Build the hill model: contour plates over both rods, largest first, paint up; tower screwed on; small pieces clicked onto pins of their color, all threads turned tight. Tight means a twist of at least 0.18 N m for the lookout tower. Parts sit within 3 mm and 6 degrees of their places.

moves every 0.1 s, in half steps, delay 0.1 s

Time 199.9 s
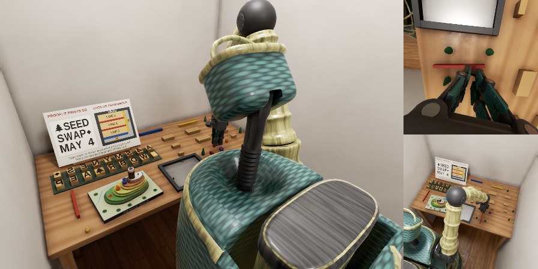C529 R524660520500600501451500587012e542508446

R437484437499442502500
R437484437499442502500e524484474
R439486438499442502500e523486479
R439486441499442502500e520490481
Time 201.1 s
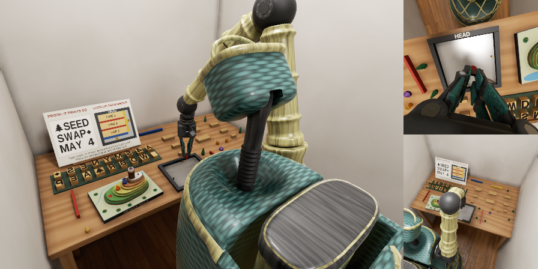C529 R485650481500600501403500476012e550502434

R441488442497444501500
R440488443499444502500
R441486442499442502500
R441486442500442500500
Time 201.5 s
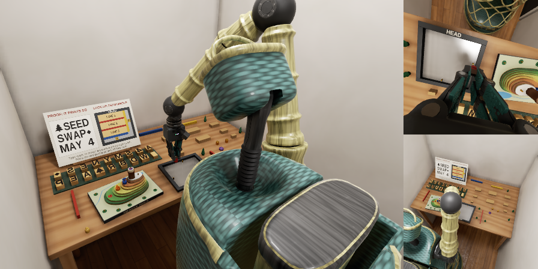C529 R473648468500600500422500437012e550503437

R441486442500444500500e492510526
R439486441497444501500e491512532
R439486441497444501500e485514531
R438488440499442502500
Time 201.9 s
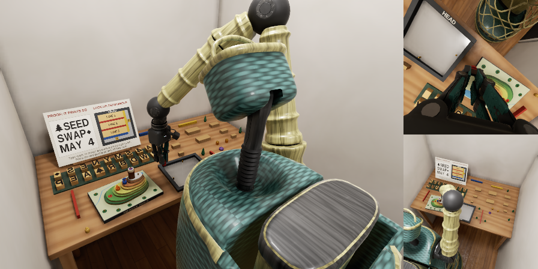C529 R461645456501600500451501413012e548504440

R436488439499442502500
R435488436499444502500
R433488435497444501500
R430492437498442499500
